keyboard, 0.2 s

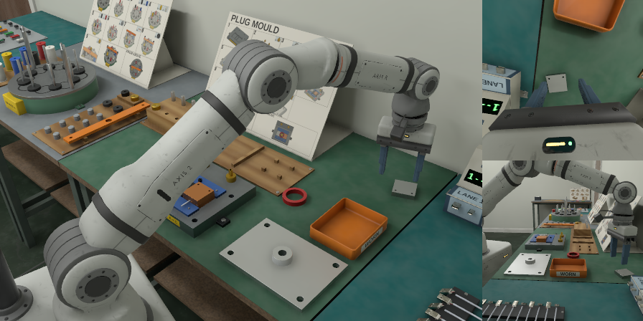R 324 663 912, -1 100 0, -91 -1 42, 63. Camera 729, -2 56 83, 100 4 0

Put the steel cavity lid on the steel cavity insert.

> d17 f18 w1 q1
